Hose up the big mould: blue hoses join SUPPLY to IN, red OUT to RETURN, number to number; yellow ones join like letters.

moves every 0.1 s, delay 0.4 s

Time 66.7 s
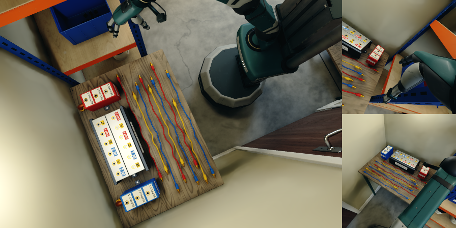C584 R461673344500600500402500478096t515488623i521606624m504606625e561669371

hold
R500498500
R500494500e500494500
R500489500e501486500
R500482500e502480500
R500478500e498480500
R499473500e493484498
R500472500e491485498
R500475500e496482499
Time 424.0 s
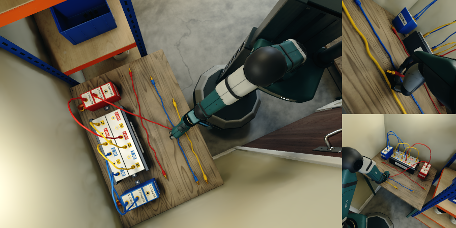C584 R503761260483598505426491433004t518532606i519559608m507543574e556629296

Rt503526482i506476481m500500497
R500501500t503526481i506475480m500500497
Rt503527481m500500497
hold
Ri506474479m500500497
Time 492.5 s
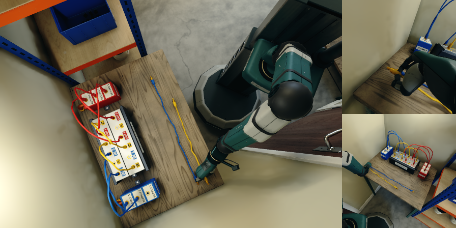C584 R536752205511589455413487452000t519535606i518556608m507544563e573632275

R469472520511493515500t500512493i503485491
R470478520511492514500t500511494i503486492
R470484520511493514500t501514492i504484490
R469491519512493514500t501516490i504482488m500500501
R469496519512492514500t501515491i504484489
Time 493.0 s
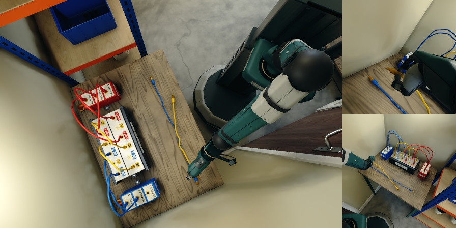C584 R521732215493595470425475439001t519535606i518557608m507545562e577619290

R470499519512492514500t501517489i504482487
R470500520512493513500t502520488i505479485
R470500520513493513500t502522486i505477483
R470499520513493513500t502520487i505479485
R470497520513493513500t501517490i504482488m500501498
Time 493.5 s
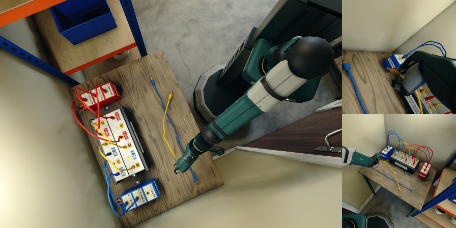C584 R504726225471595487442472424001t519535606i518556608m507545562e575617296

R471496520513493512500t501513493i503486491
R470494520514493512500t501511494i503487492m500500499
R470494520514493512500m500499501
R469493519514493512500
R467492518515493511500
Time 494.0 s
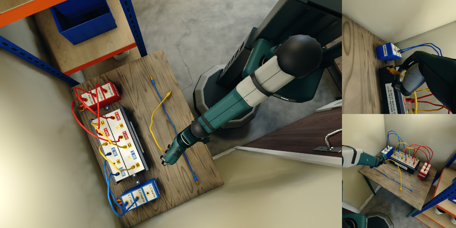C584 R488725235450587503458480411001t519535606i518556609m507546562e570619298

R460494507512494509500
R453498493508497506500
R449501482504498503500t500514492i503486491m500500501
R449503476t501516490i504483488
R451503473500500501500t501519488i504481486
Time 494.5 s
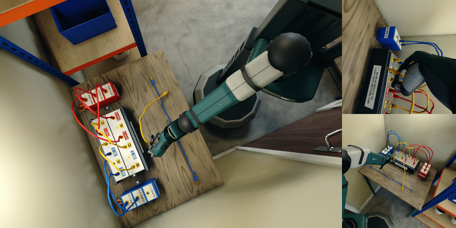C584 R471721245433572516473496404001t519534606i518556609m507545562e566620300

R452504471t502521486i505479484
R456505473t502524484i506477482
R462507477t502526482i506474479
R472508482t502526483
R480510487499500500500t502525484i506475481
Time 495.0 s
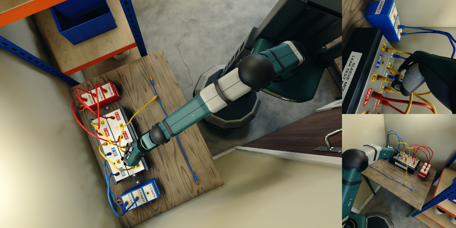C584 R447722236430569519475501403001t519534606i518556608m507545563e552635293

R489507492t502526482i506474479
Rt502523485i506476482m500500499
Rt501519488i505479485m500501498
Rt501516491i504483489
Rt500513493i503485491
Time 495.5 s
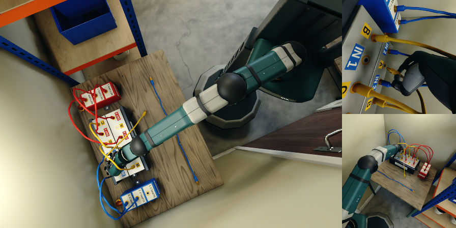C584 R429725225430569519475501403001t519535606i518556609m507545563e541654287

Rt500514492i503484490m500500501
Rt500518490i504481487
Rt501521488i504479485m500499501
Rt502523485i505477482
Rt503525483i506475480
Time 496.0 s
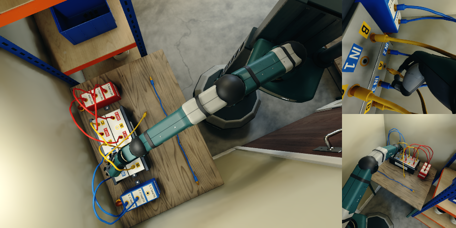C584 R428726224429568518475500403002t519534606i518556609m507546561e540656286

R499501500500500499500
R499503499500501496500t502522487i505478484
R499505498500502494500t501518490i504481487m500501498
R499506498501502494500t500514492i503485490m500501499
R499505499501501495500t501517490i504482488
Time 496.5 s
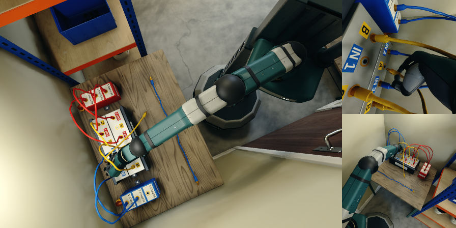C584 R429726224430569518475500403001t519534606i518556609m507545562e541656286

Rt501519489i504480486m500500501
Rt502522486i505478483m500499501
Rt503524484i506476481
Rt503526482i506474479
Rt503527481i507473478m500500501
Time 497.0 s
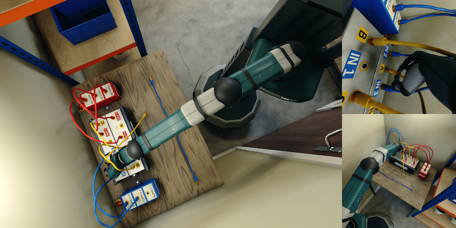C584 R429728223436574520472503404002t518534606i519556609m507546561e539660285

hold
R498502502i507473477
R497504503
R496507503500501500500
R495506502
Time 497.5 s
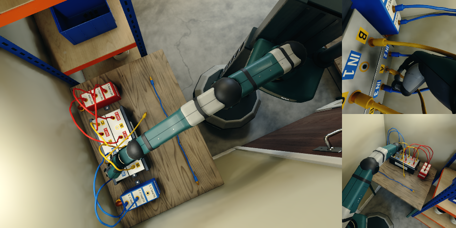C584 R429728223436574520473503404001t519534607i518556609m507545562e539660285

R494505501
R493505500
R493504500
R494504500
R495504500501500500500
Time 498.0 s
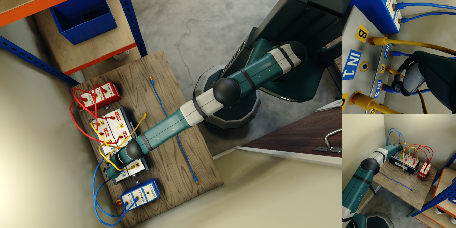C584 R428729223436574520472502404001t518535606i518556609m507545563e539662285

R498504501
R501504501t505528480
R503505501501500500500
R505506502
R506507502501500500500
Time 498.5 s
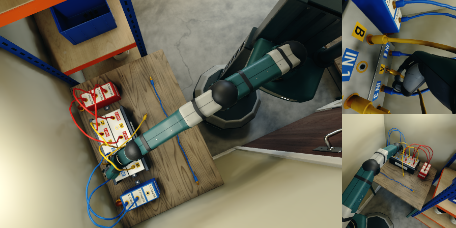C584 R427730222436575520472502404001t517534607i518556609m507545563e538665285

R507508502
R507509502501499499500
R507510502
R506510502
hold
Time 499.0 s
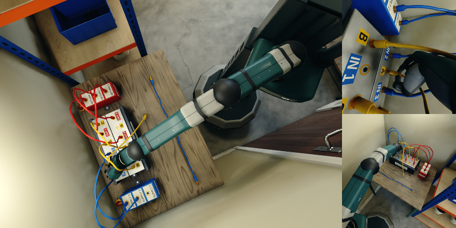C584 R429730222436574519473502404001t516535607i518556610m507545563e539662285

hold
hold
hold
hold
hold
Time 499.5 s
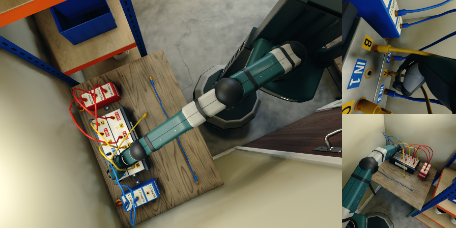C584 R431730221436574519473501404001t516535607i518557610m507545563e540659285

hold
hold
hold
R500508503
R499509503
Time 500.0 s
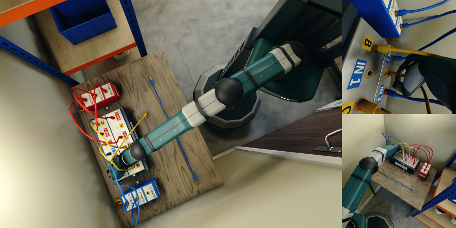C584 R431731221436574519473501404001t516535607i518557610m507545563e540659285

R500509504
R502510505
R501510505
hold
R500510504
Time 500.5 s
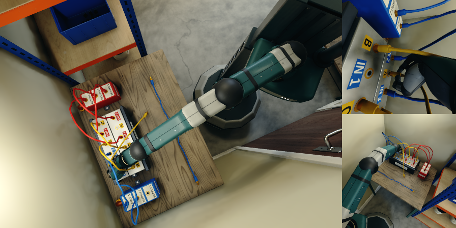C584 R431731221436574519473501404001t516535607i518557610m507545563e540660285

hold
hold
hold
hold
hold
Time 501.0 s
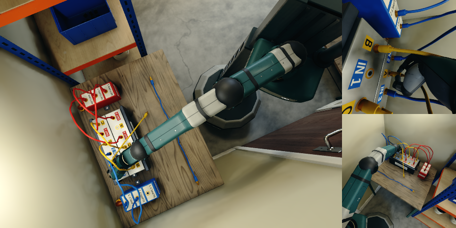C584 R432731222436574519473501404001t516535607i518557610m507545563e540659285

Ri507472475
Rt505525483i507475479m500500501
R500509504t503513493i503487489m500499505
Rt501500498i500502496m500499508
R499508504t501495501i499507498m500500507
R498504504t502494501i499507498m499500508
R496499503501500500500t501493502i499507500m499500507
R495495503t500498500m499500506
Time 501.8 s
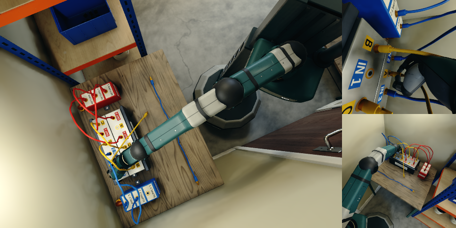C584 R432731222436574519473501404001t516535607i518557610m507545564e540659285

R495492503501500501500i500504500m500500504
R495490502
R495489502t500501499
Ri499502500
R498496502i499501500
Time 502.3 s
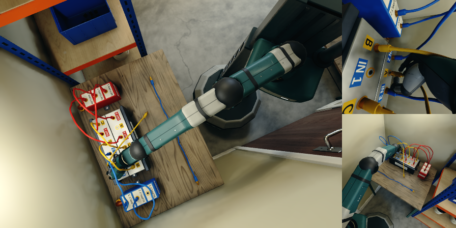C584 R431730222437575519473502404010t518528607i518564607m506544576e540659285

Ri499500500m500499499
Ri500499500
Rm500499498
Ri500498501
Rm500500498
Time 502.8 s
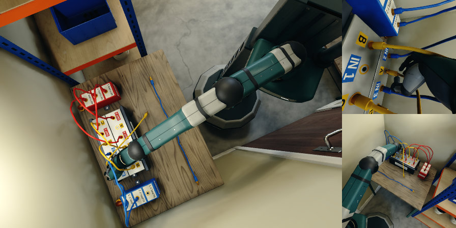C584 R430727222436574520473502404011t517530606i517567607m506544577e540658285

R500500500i500498501
Rm500501498
Ri500499500m500501499
Rt500504500i501494499
Rm500500501
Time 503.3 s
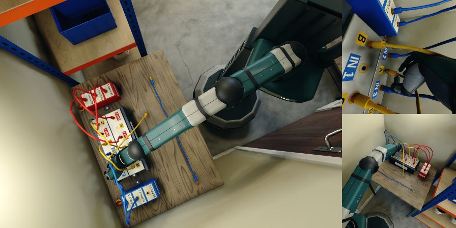C584 R430727223436574520473502404009t518530606i517565608m506543575e540658285

R499499501499501500500t500504500i501494499
Rt500503500i500495500
R499500501i500495500
Rt500502500i500495500
Rt500503500i500495500
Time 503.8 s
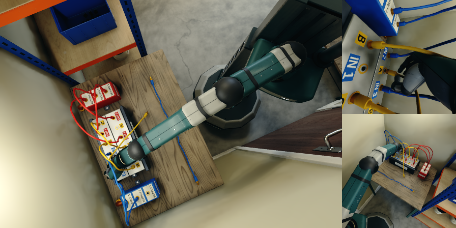C584 R430727222436574520473502404003t518533606i518559608m506543574e540658285

Ri501495500
Rt500504500i500500499
Rt501509495i502491494m500500499
Rt503521486i504480485m500500497
Rt505528477i507473475
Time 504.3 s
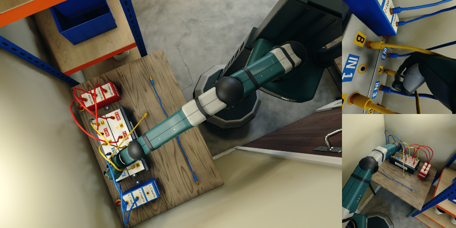C584 R430727223436575519472501404000t517535607i519554609m506543574e540658285

Rt505529476i507473474m500500497
Ri507472474m500500497
Rm500500497
Rt506529476m500500497
R500502501t506529475i508471473m500500497
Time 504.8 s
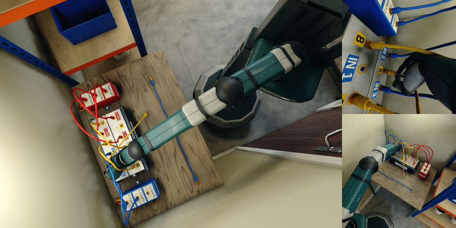C584 R430727222436575519472501404000t517537607i519554609m506544572e540658285

R502504500501499500500
R503506500m500500497
R502508500501499500500
R501511501m500500497
R501516501
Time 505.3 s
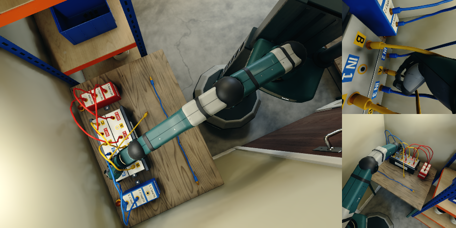C584 R430727222436574519472501404000t517538607i519554609m506544567e540658285

R500522501
R500527502m500501499
R499529503
R498526503
hold
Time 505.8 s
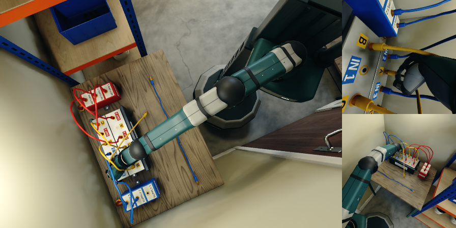C584 R431727222435574518473500404000t517538607i519555609m506544564e540658285

hold
hold
hold
hold
hold
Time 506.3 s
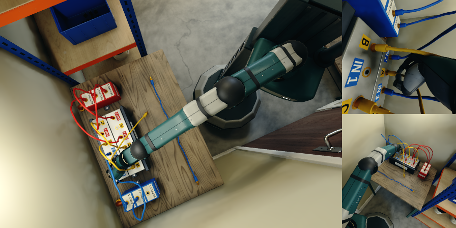C584 R431729222435573518473499404000t516538606i519555609m506545563e540659285

hold
R498519503t506526479i507473477
R498513503t503515491i503486489m500499505
R498506503t502498499i500503497m500501507
R498501503t501490500i499511499m500499510
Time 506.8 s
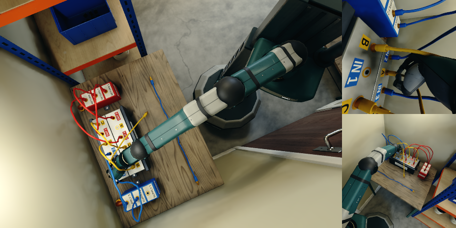C584 R431729222435574518473499404000t516538606i519555609m506545563e540659285

R498499502t501488501i498512499
R498497502t500489502i498512501m500499505
R501494502t500497500m499500504
R505491500i499504500
R511486501500499500500
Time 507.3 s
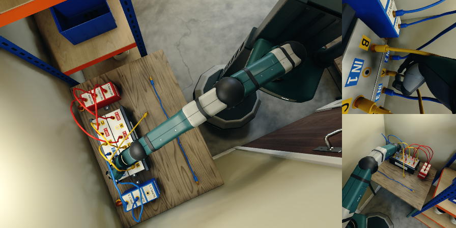C584 R432729222436575519473502404003t518533606i518560607m507544571e541658285

R518485504t500501500m500501500
R523489509500499500500i500499500m500500499
R526495513i500498501
R527498516i500497501m500500499
R528497516
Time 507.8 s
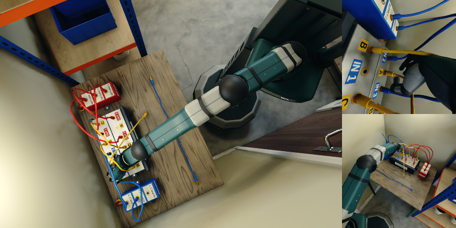C584 R433725222436574519474502404013t518528606i517570607m506543576e542654286

R529496515i501497500
R530495514
R533492513
R537489511499499500500
R543486507
